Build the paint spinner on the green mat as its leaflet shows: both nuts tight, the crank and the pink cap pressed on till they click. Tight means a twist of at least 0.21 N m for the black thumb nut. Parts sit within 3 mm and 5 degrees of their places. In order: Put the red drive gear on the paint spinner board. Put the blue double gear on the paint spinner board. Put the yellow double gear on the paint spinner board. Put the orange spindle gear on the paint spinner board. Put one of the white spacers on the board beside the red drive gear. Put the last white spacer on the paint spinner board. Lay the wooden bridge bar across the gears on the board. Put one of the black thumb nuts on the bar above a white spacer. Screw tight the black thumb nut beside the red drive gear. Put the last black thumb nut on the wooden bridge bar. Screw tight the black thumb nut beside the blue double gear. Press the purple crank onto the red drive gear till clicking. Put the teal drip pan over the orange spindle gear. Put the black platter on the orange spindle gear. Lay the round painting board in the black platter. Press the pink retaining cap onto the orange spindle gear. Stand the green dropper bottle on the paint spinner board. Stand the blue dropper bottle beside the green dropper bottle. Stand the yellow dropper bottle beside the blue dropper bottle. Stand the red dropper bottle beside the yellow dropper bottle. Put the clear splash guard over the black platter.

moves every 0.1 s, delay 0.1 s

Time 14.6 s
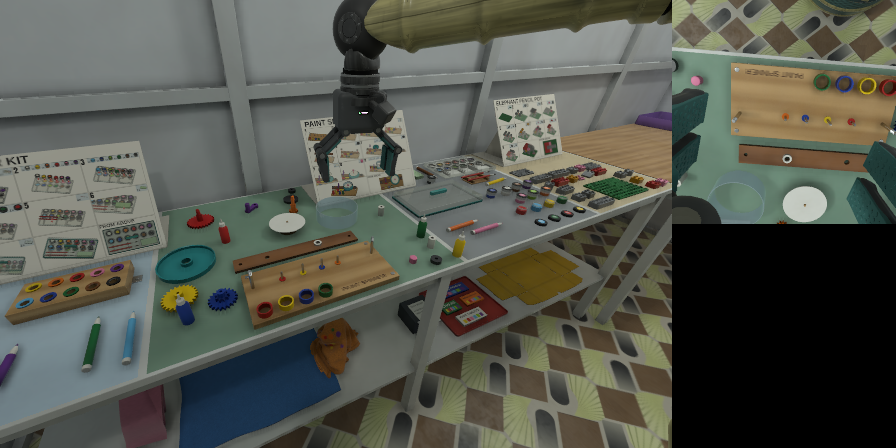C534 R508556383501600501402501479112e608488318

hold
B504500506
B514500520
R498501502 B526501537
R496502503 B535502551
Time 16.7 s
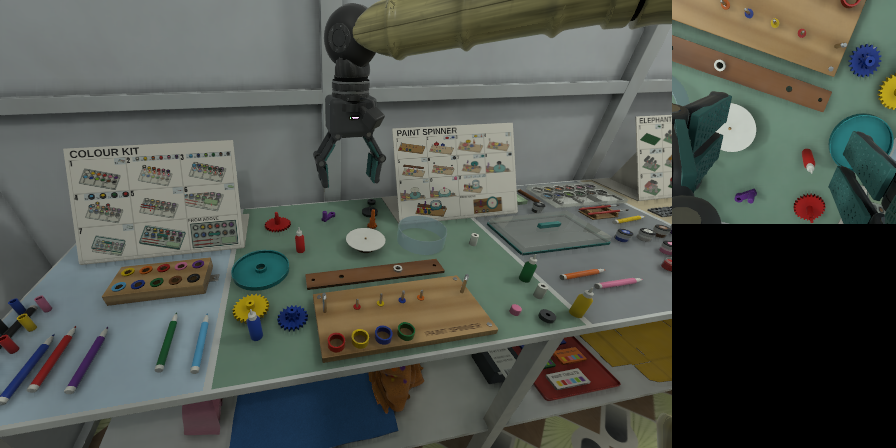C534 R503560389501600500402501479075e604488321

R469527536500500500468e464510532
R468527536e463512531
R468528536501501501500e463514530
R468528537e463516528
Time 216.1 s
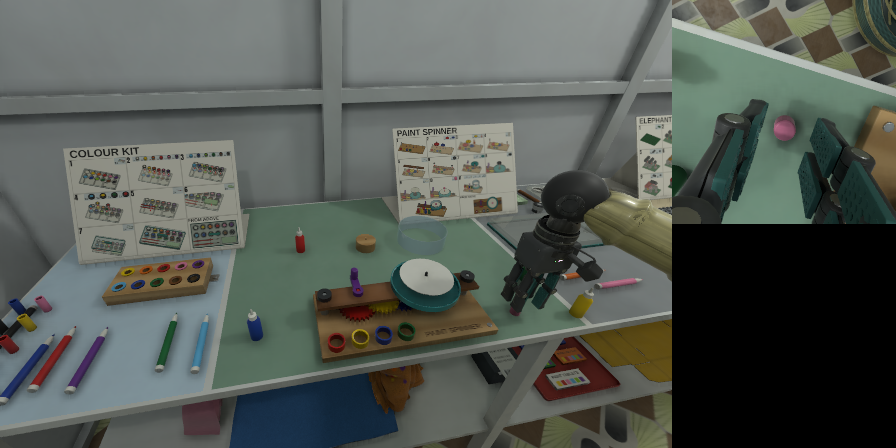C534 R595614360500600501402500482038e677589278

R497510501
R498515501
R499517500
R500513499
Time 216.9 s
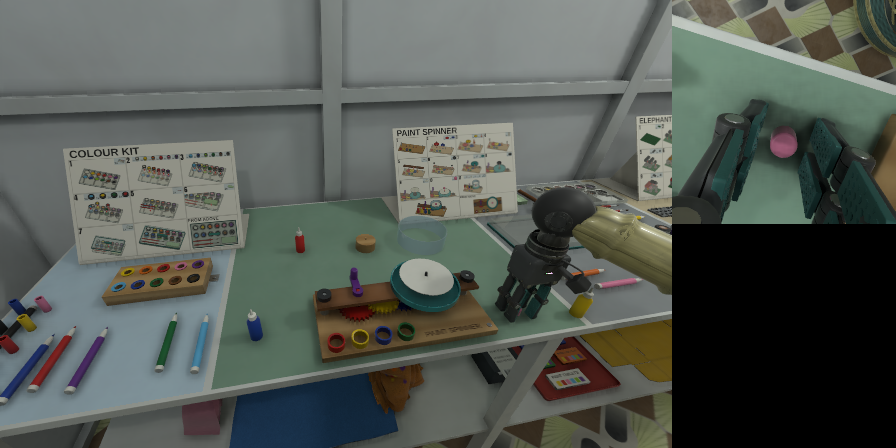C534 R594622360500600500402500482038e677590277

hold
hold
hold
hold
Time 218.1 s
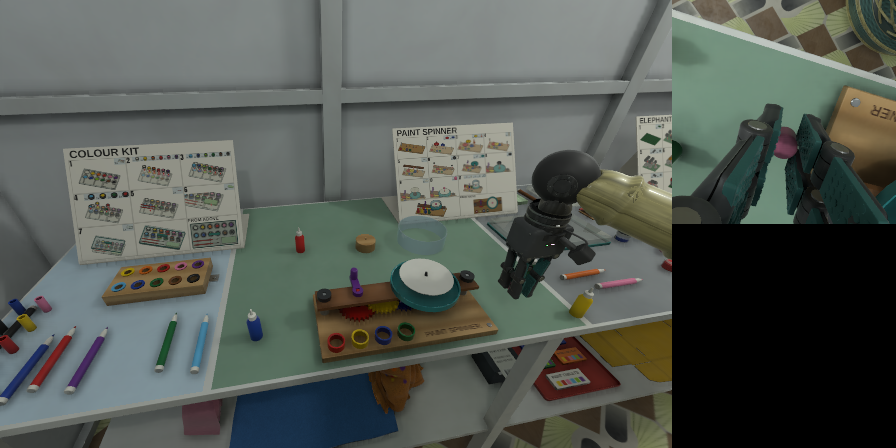C533 R587604361500600500402500482015e675576285

R452485506e482452531
R451490506
R450493506
R451494506
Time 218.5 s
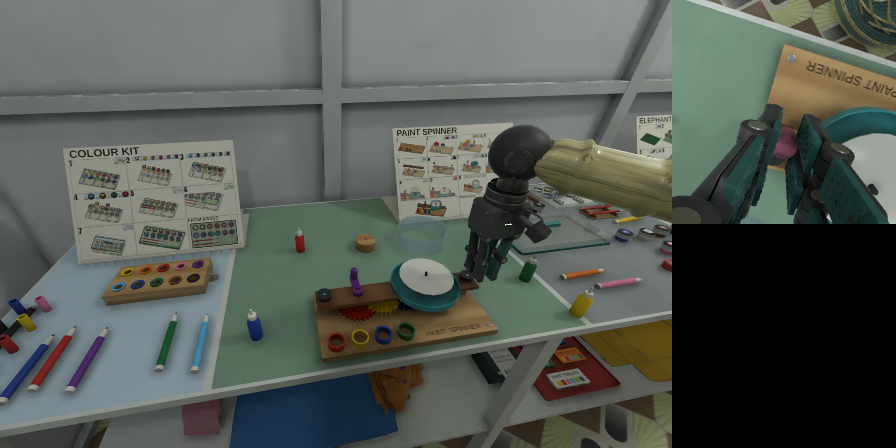C534 R565596364501600499402501482015e663548302

R453496506
R462501504
R474505503e484487517
R487505501
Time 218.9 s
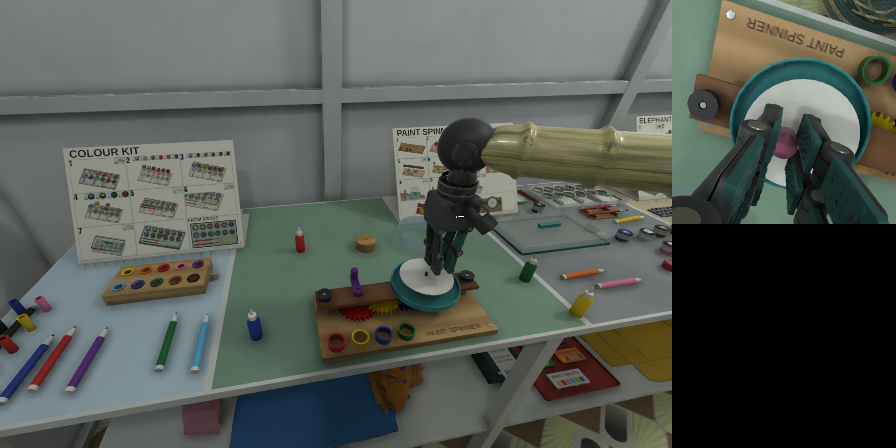C534 R547596366501600499402501482015e653535313

hold
hold
hold
R500502501501500500500
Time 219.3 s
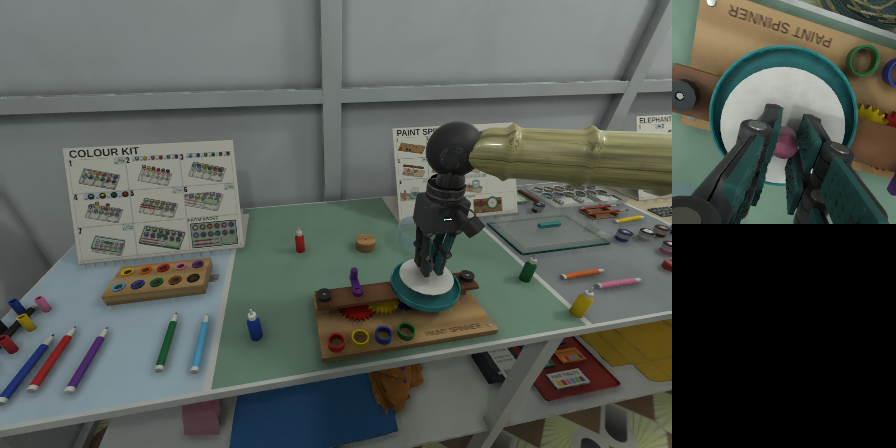C534 R545596367500600500402500482015e653535314

R500505501
R499506500
R499505500
R500505500
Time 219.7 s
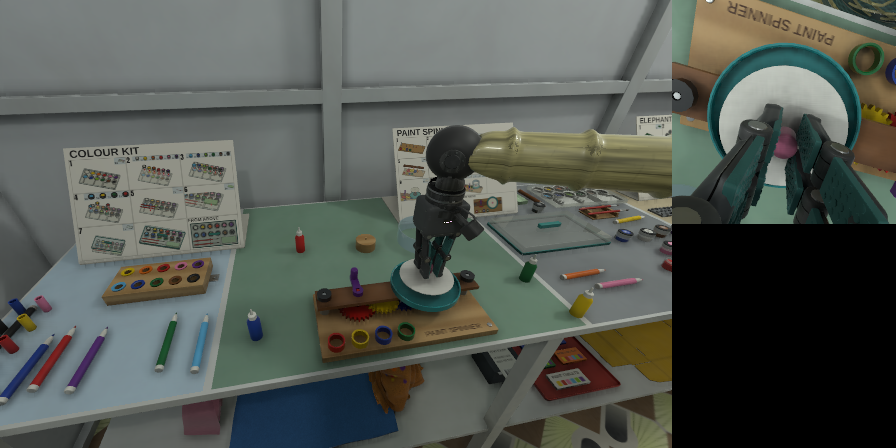C534 R545598367500600500402500482015e653536314

R500505500
hold
hold
hold
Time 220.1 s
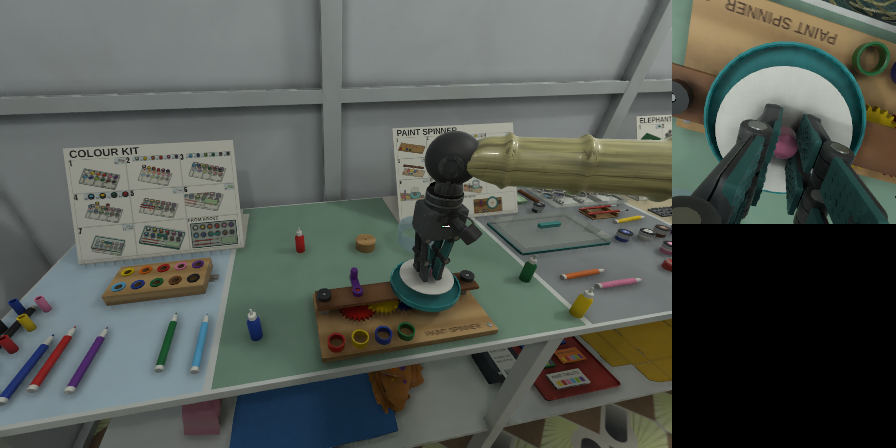C534 R545600367500600500402500482015e653536314

hold
R500503500
R499506500
R499507499
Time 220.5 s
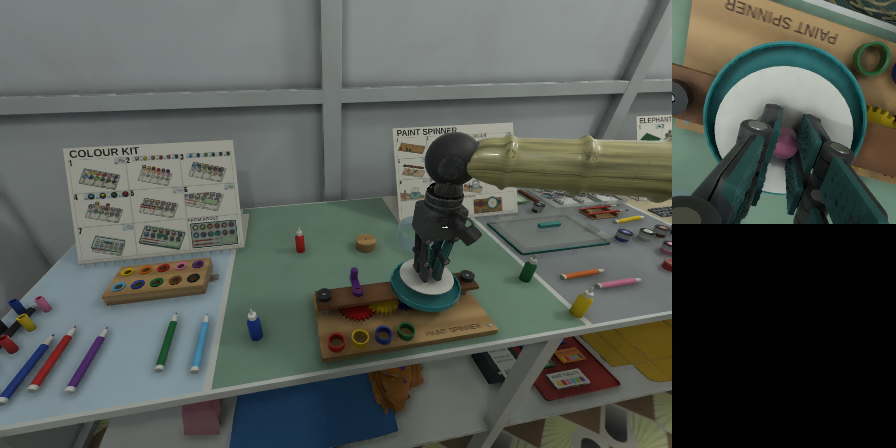C533 R545601367500600500402500482015e653536314

R500509500
R500509500
hold
R500506500
R500503500
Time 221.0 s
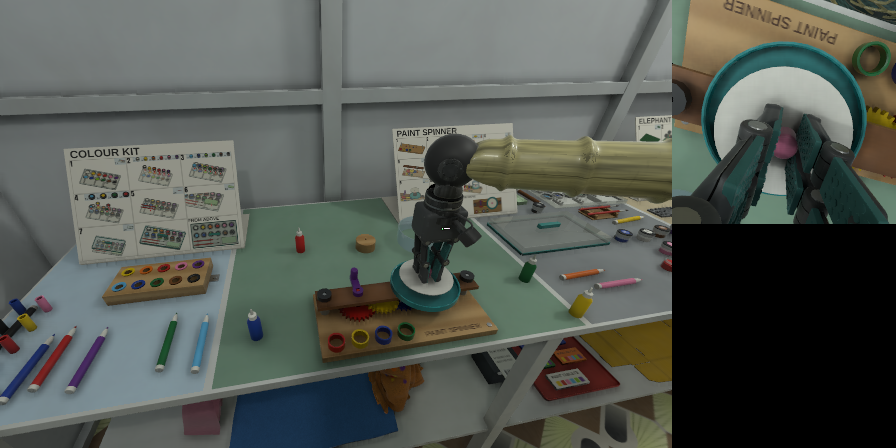C533 R545601367500600501402500482015e653536314

R500501500
R500499500
R500498500
hold
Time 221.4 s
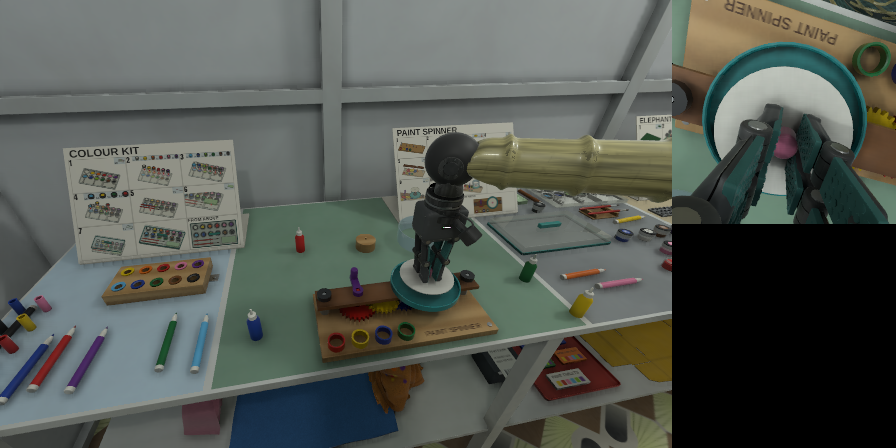C534 R545600367500600500402500482015e653536314

R499499500
hold
hold
hold
R499501500
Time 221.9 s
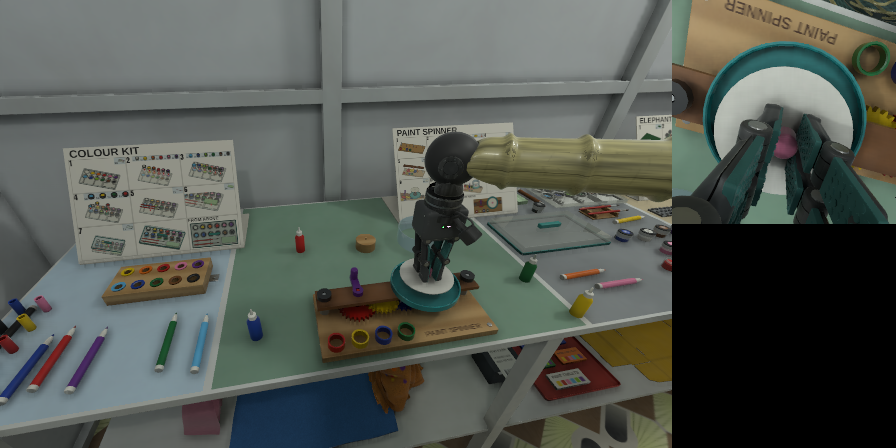C534 R545600367500600500402500482015e653536314

R499503500500500500523
hold
hold
hold
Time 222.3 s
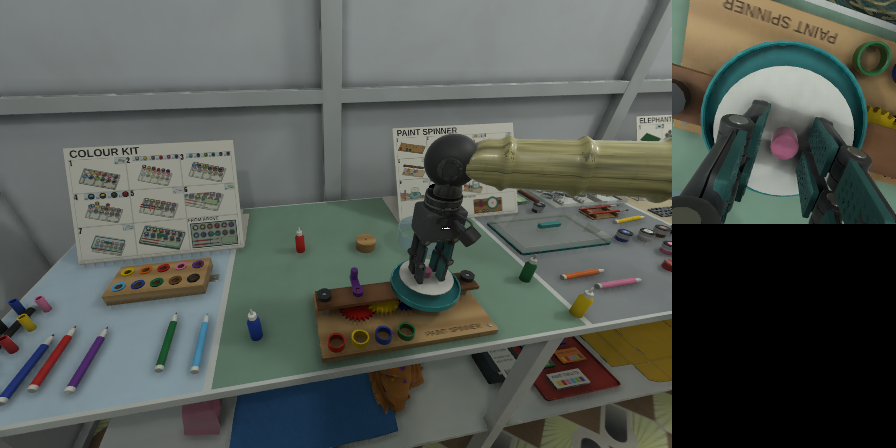C534 R545601367500600500402500482039e653536314

R500498499
R502489500500501500500
R507480502500502500500e505502494
R520479505500504500500
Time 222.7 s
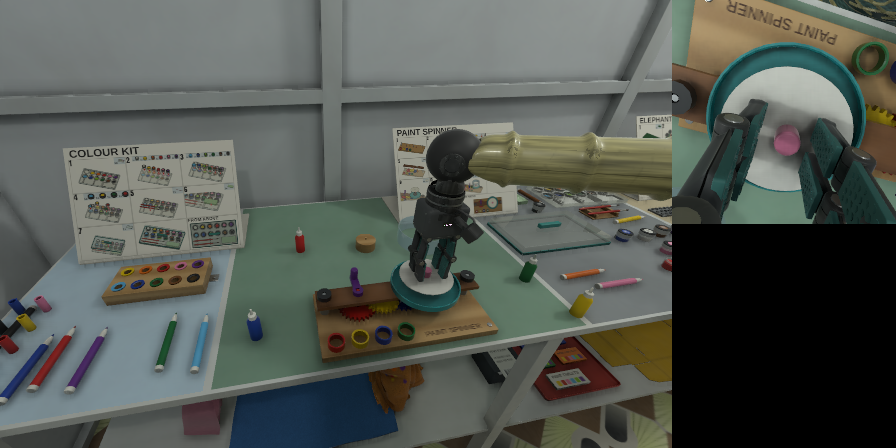C534 R546597367500600501401500484039e654536313

R534485509500507500505
R544494512500510500500
R548502513500511499500
R549505514500511499500
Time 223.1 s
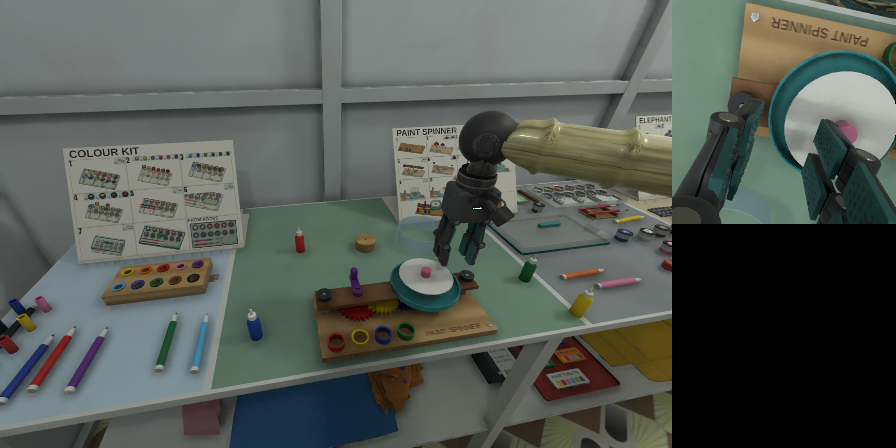C534 R564593372499600501400499497044e662546303

R549506513500511499500e519534480
R549507513500511499500
R549508514500511499500
R549506514500511499500
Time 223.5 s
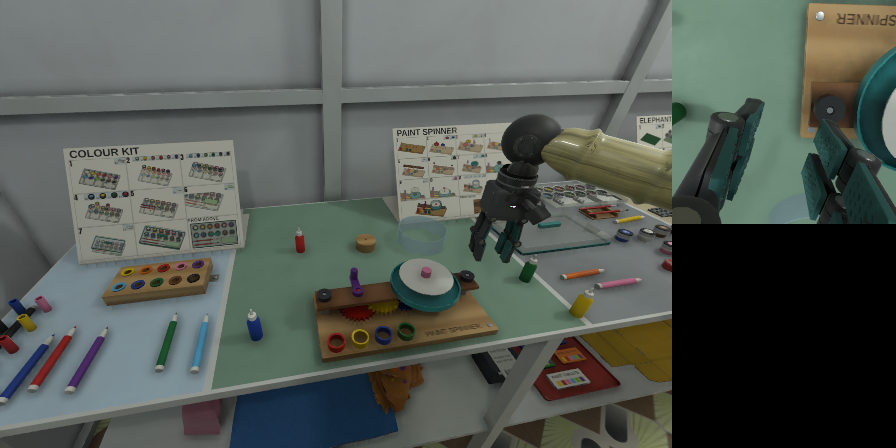C534 R582596377499600501401499511044e668557297

R549506513500511499500
R548506513500511499500
R546506513500510499500
R538505510500508499500
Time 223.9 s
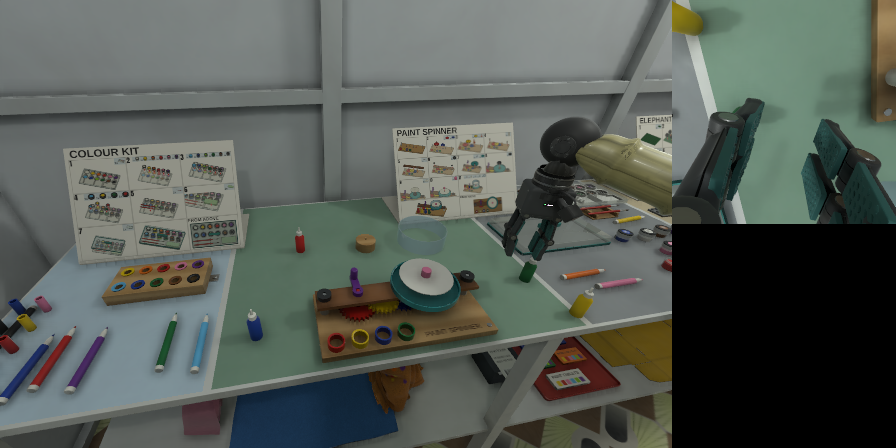C534 R603598383499600500404499527044e673569289

R528504507500506499500
R515502504500504498500
hold
hold
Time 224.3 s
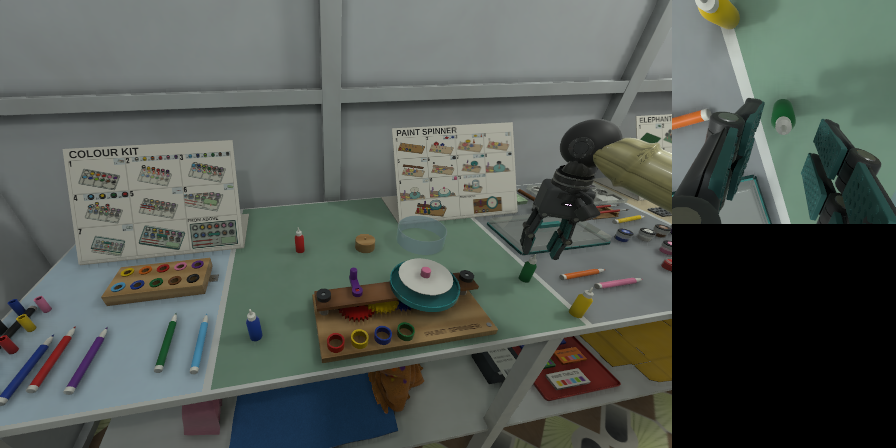C534 R613600386499600500406499534044e674574286

hold
hold
hold
R498499500
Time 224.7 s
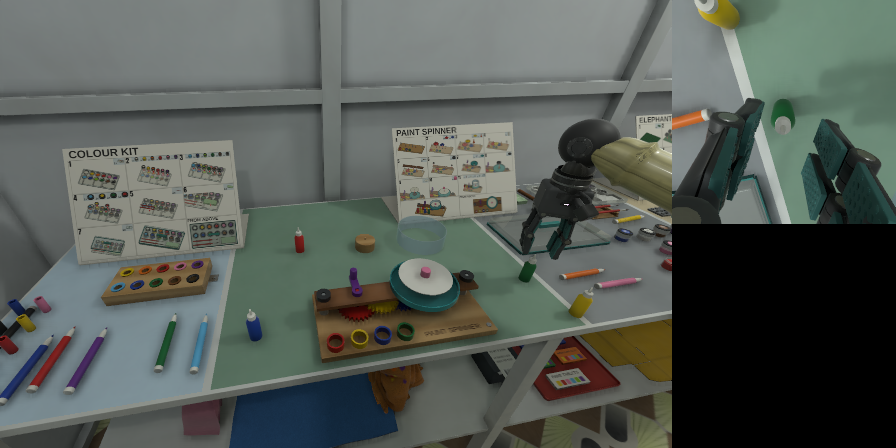C534 R613600386500600500406500534044e674573287

hold
hold
hold
hold
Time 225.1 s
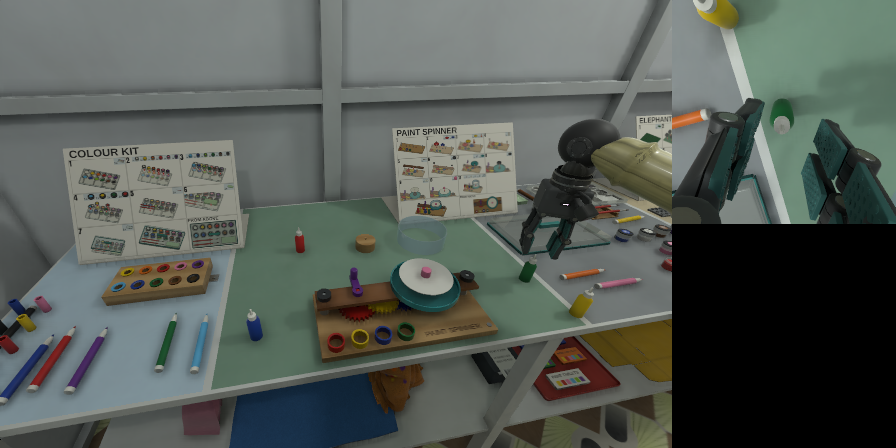C534 R613600386500600500406500534044e674573287

R500507500
R500516500
R501523500
R501524500
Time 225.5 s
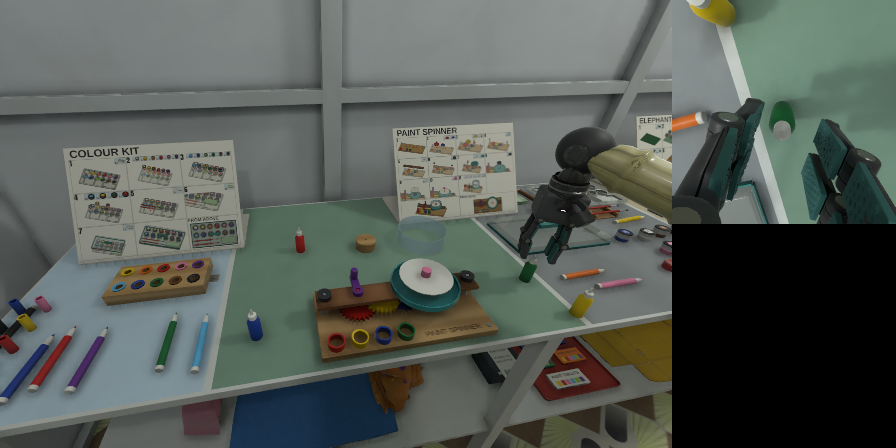C534 R613604386500600500406500534044e674574286

R500522499
R499518499
R499512500
R499506500
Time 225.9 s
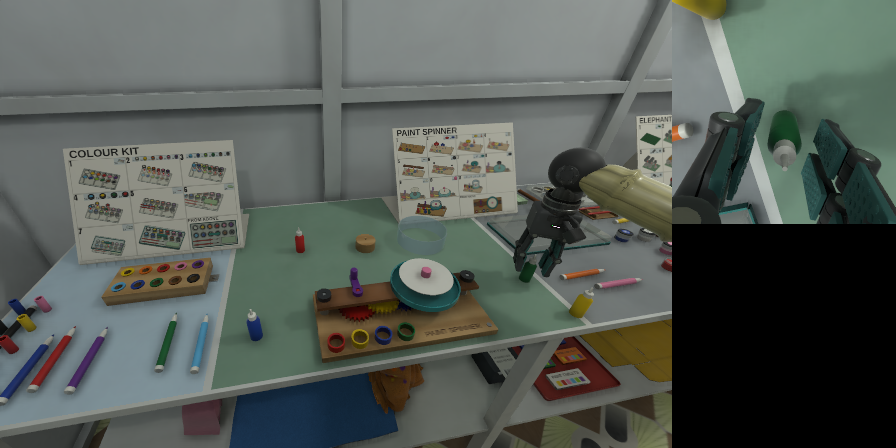C534 R614614386500600500406500534044e675578285

R499502499
hold
hold
R500499500500500500460
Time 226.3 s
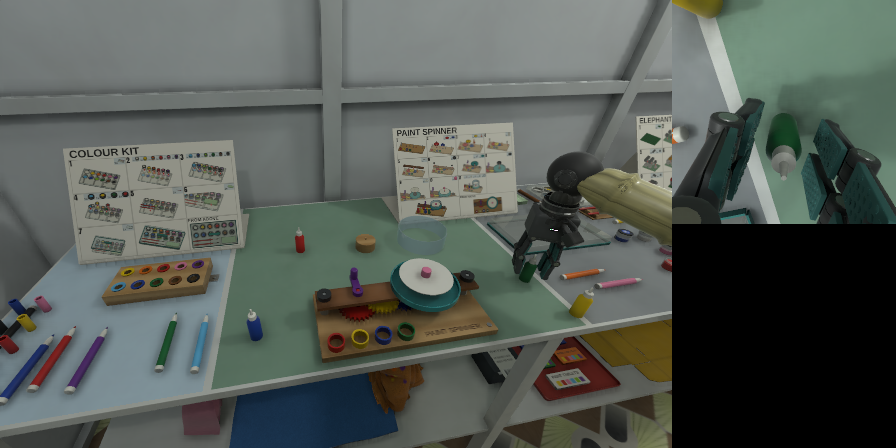C534 R614615386500600500406500534044e675579284

R500500500500500500460
R499500500500500500461
hold
hold
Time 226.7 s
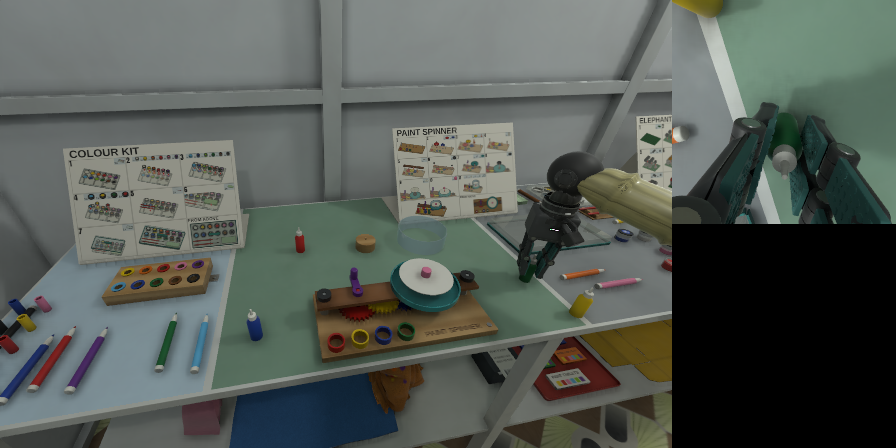C534 R614615386500600500406500534022e675578284

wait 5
R500500499
hold
R500500500
hold
hold
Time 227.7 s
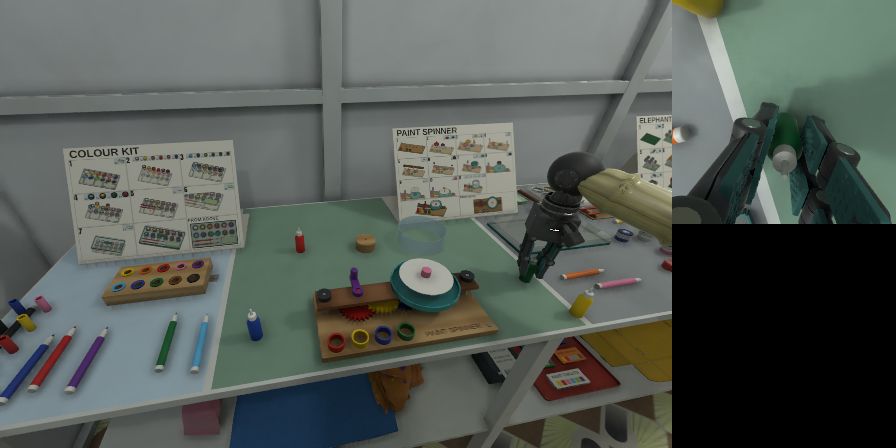C534 R614615386500600500406500534022e675579284

R496486498
R490473495
R478466489
R465466483
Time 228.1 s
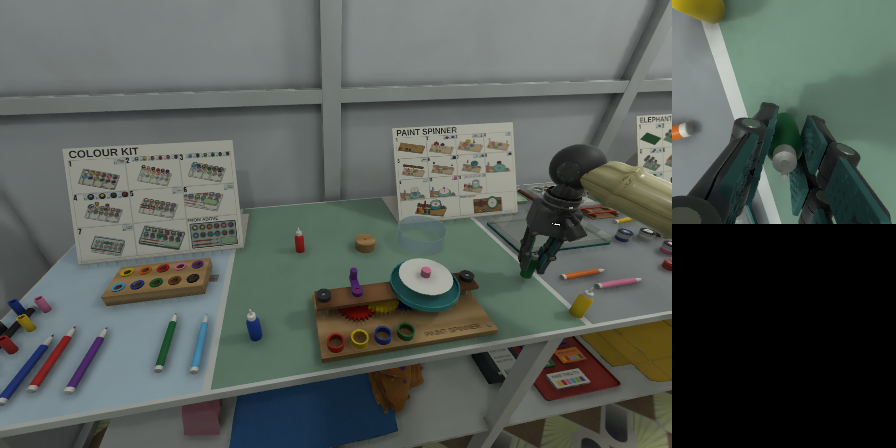C534 R612609385500600500406500534022e674577285

R456470478
R451477476
R450483475
R450486475
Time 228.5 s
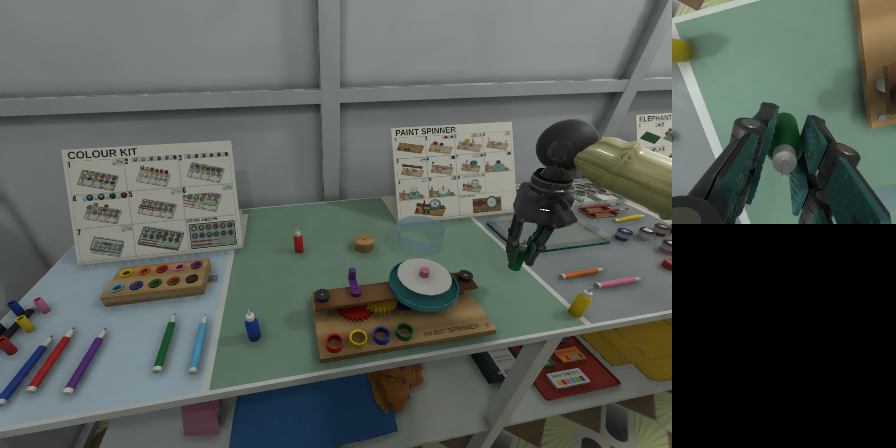C534 R594597376501600501406500534022e671568289

R451487475e492479513
R453487475e490476514
R453488475
R450487475500499501500
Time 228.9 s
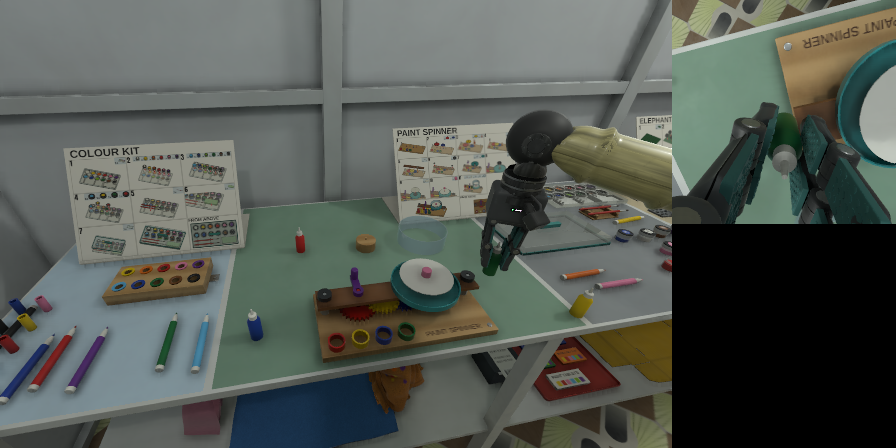C534 R572591364501600501406501534022e667553296

R449490474
R450494474
R451500475e477465520
R451507475e475468522
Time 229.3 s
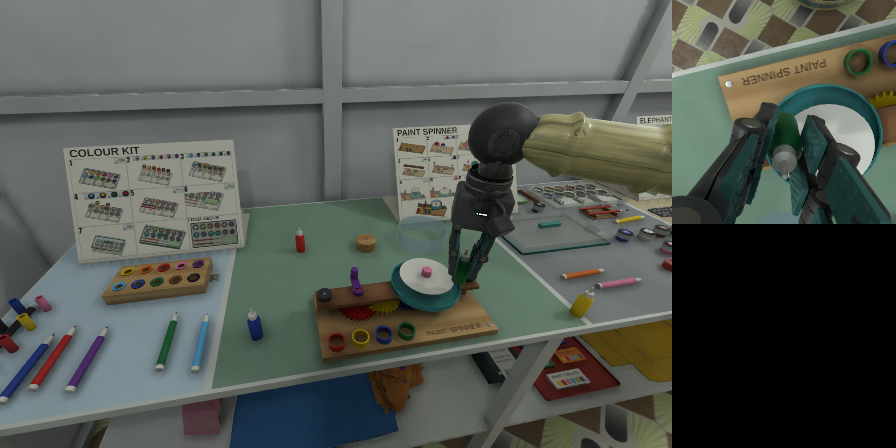C533 R554587355501600501406501534022e661540302

R455520477e475475523
R463531481e477483523
R477536489e485494519
R489533494e493503513
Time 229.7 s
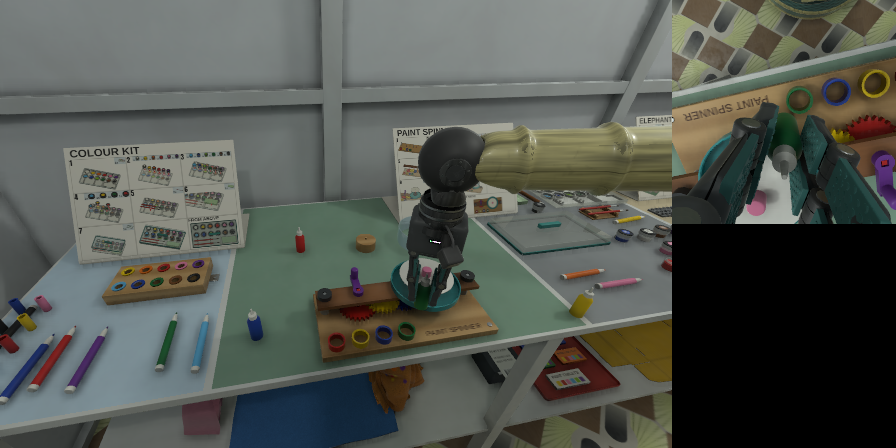C533 R535595345501600501406501534022e650528313

R496520498
R499507499
hold
hold
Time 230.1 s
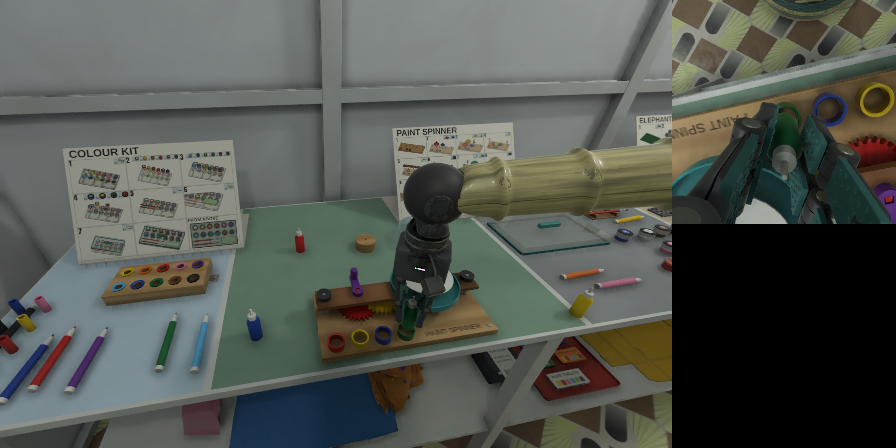C534 R532605344500600501406500533022e648529316

R499503500
R499506500
R499507500
R500507500
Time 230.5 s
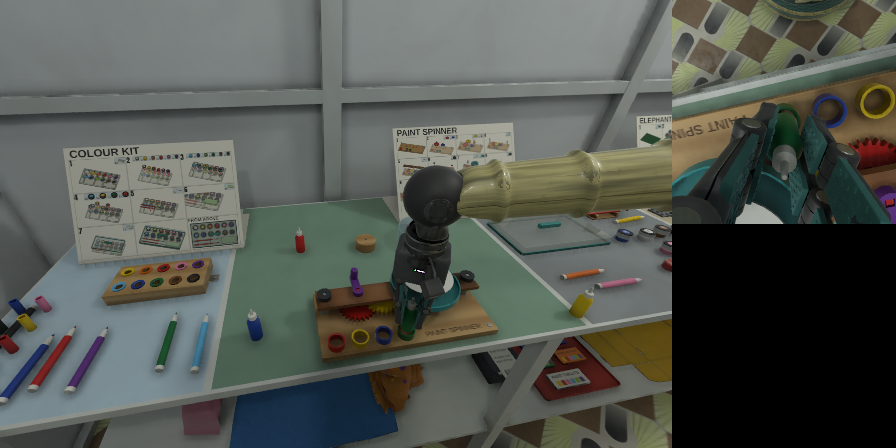C534 R532606344500600501406500533022e647529317

R500507500
R499507500
R499508500
R500507500
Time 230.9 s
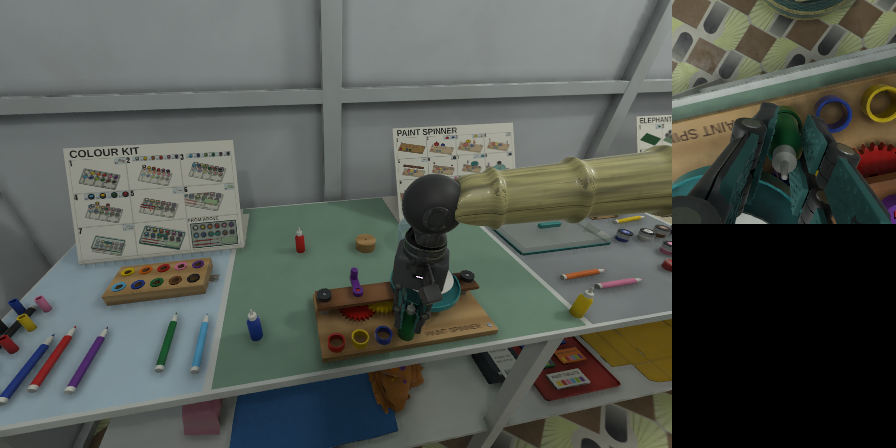C534 R532609344500600501406500533022e647530318

R500504499
hold
hold
R499500500500500500521
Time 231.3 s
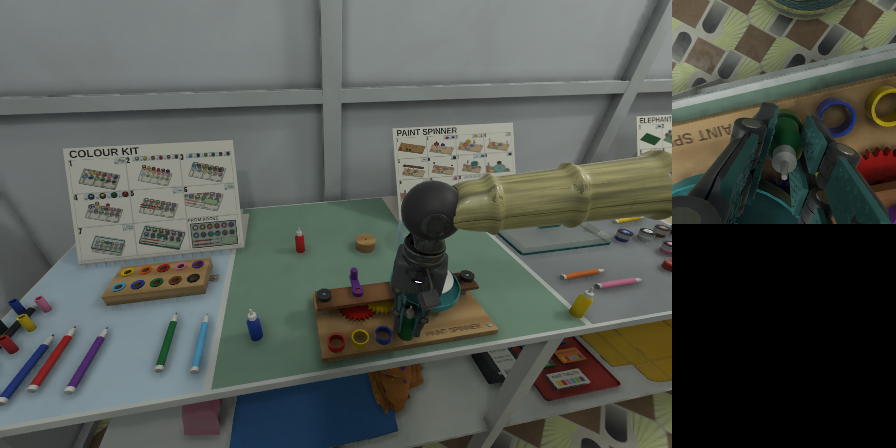C534 R532611344500600501406500533022e647530318

hold
hold
R500499500
R500497500
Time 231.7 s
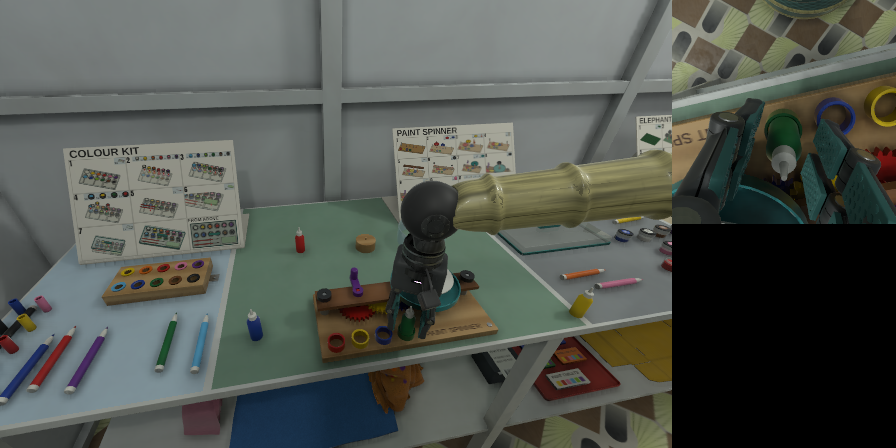C534 R532611344500600501406500533043e647530318

R500488499
R498476499500501500500e501495495
R492465500500502500500e494487497
R483460501500504500500e485475500
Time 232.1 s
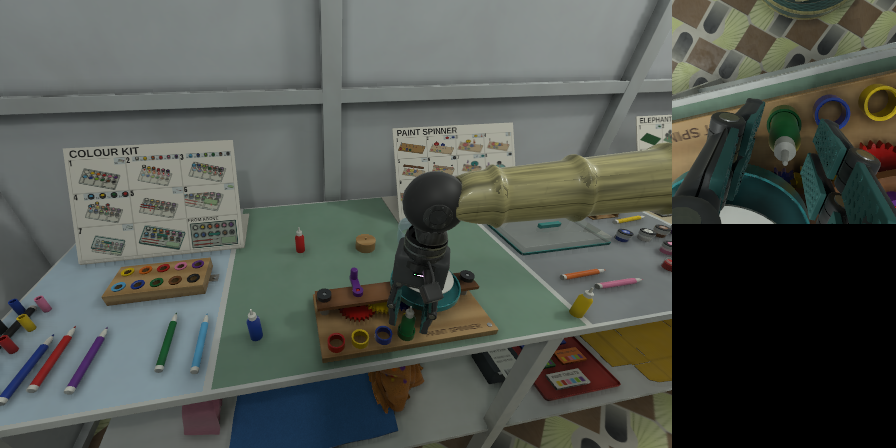C533 R531604344500600501406499534043e647527316

R469467501499508500500e471465509
R457479500499512500500e458461518
R450491501500513500500e450462522
R449499501500513500500e447466523
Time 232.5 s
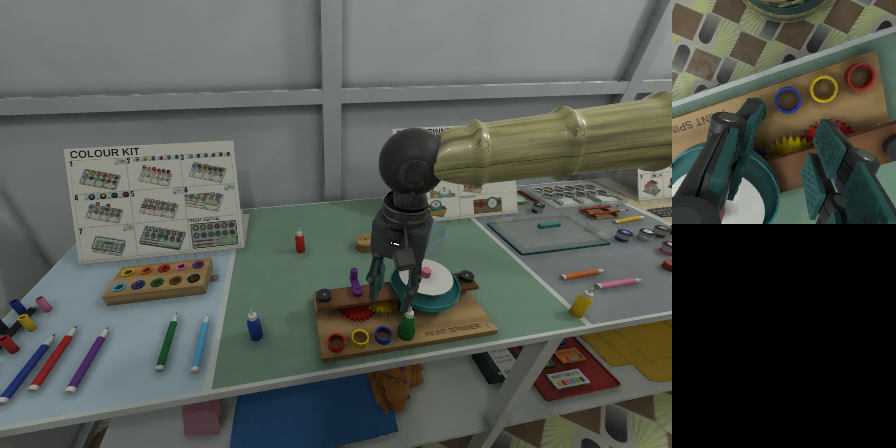C534 R517592344500600501412500547043e630511322

R449504501500514500500e446471523
R449507501500514501500e445475522
R449509501500514501500e444478519
R449509500500514501500e444481517
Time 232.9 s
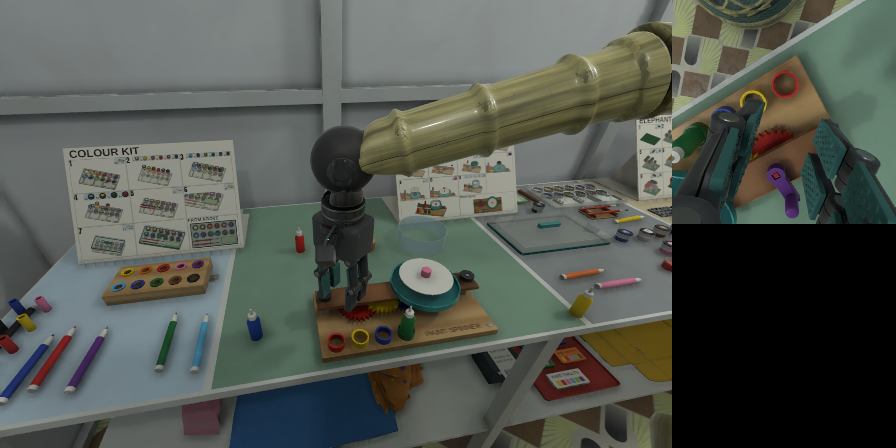C534 R498593344501600501421500562043e612501330

R449509500500514501500e443484515
R449508501500513501500e444486513
R450508501500513501500e445488511
R452509500500513501500e447491509
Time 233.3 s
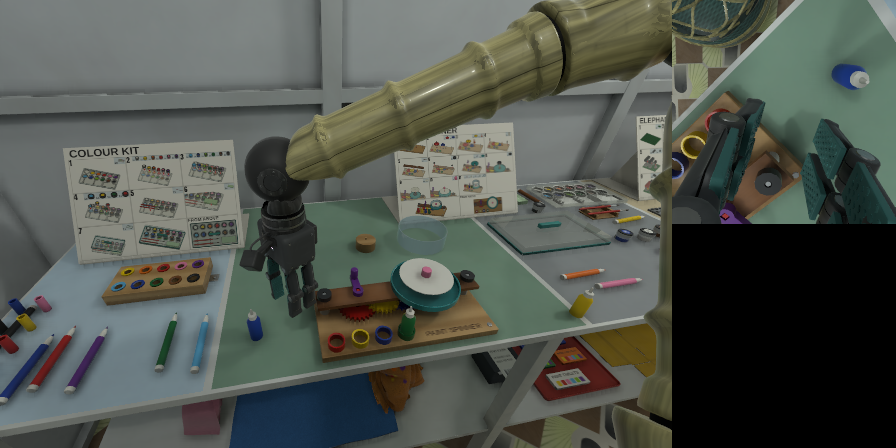C534 R476596345501600500436500576043e587493336

R461508500500511501500e457494505
R471505500500508501500e470497503
R486502501
R496501500
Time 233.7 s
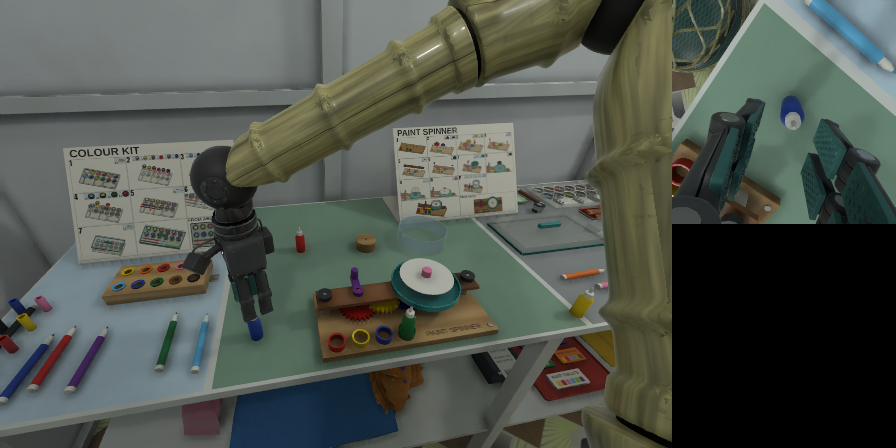C533 R459599345501600500449500586043e566490339

R500501500
hold
hold
hold
hold
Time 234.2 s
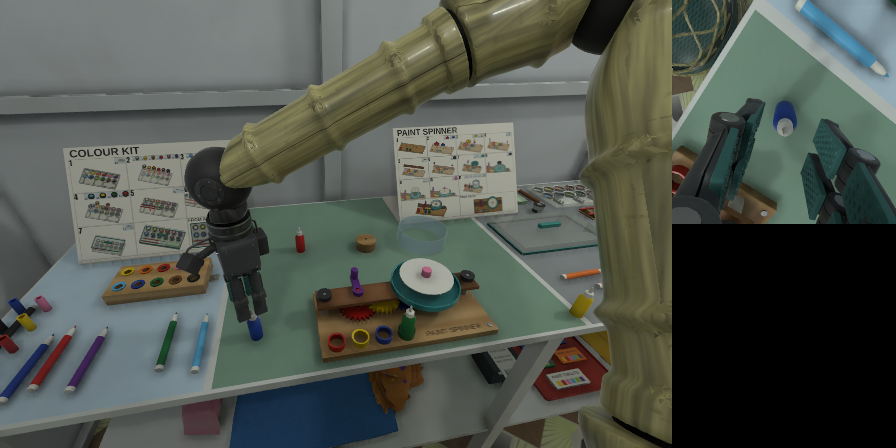C534 R458600345500600500449500586043e566490339

R500500501
hold
R500500500
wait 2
R500508501
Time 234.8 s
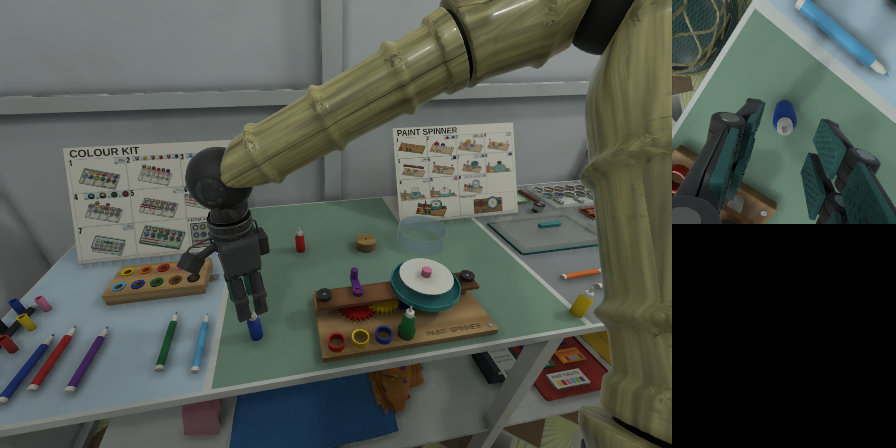C534 R458600345500600500449500586043e567490339

R501517501
R501523501e493506508
R500524501e492508509
R500523501e491507508
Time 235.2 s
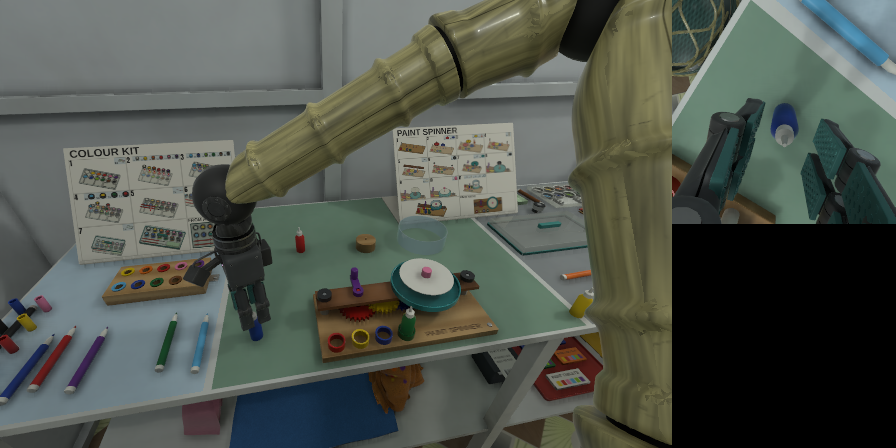C533 R459609346500600500449500586043e564493342

R500520500e492506506
R499513499e495503504
R500507499501501500500e497502502
R500502500e499500500
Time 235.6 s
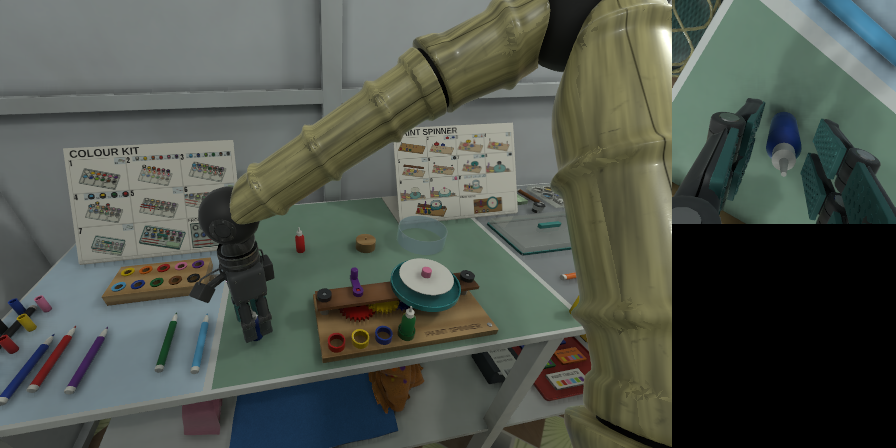C534 R459615346500600501450500586043e561495344

hold
hold
R500500500500500500460
R500500500500500500460
R500500500500500500460
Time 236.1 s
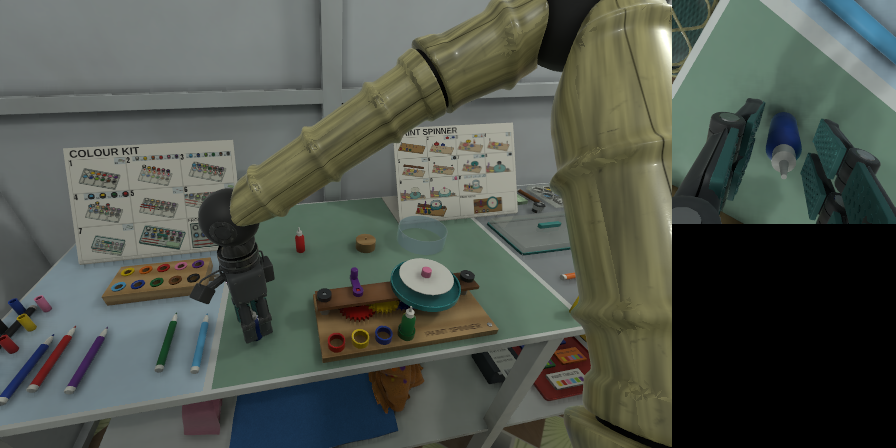C534 R459615346500600501450499587043e561495344

R500500500500500500471
hold
hold
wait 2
R504487499
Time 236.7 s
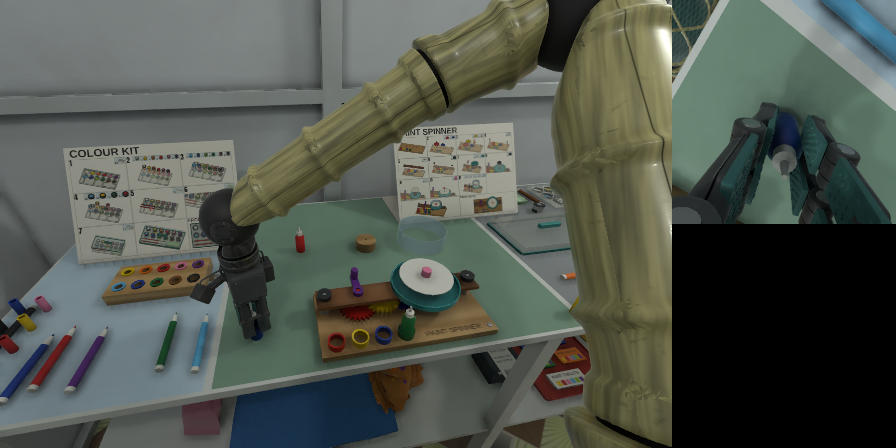C534 R459615346500600501450499587022e561495344

R510475499
R525470498e537493487
R539474497e550497486
R548481498e556499483
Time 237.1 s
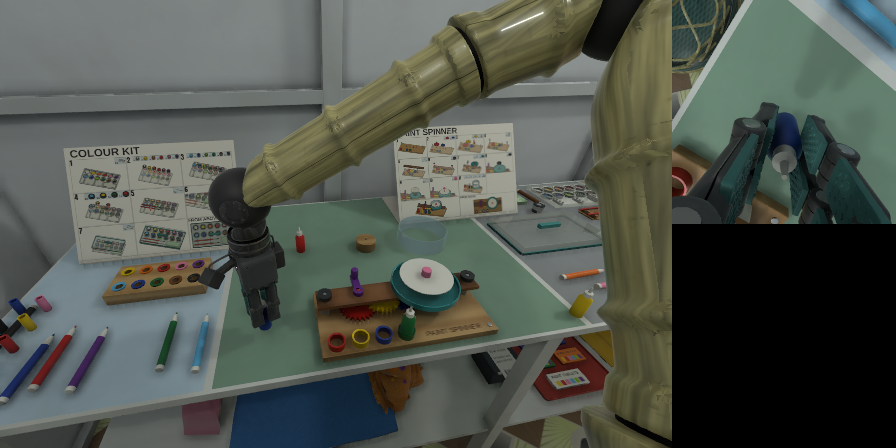C533 R466605346500600501450499587022e570492340

R552489496e556502482
R553495496e556506482
R553497497e556509481
R554497496e556513478
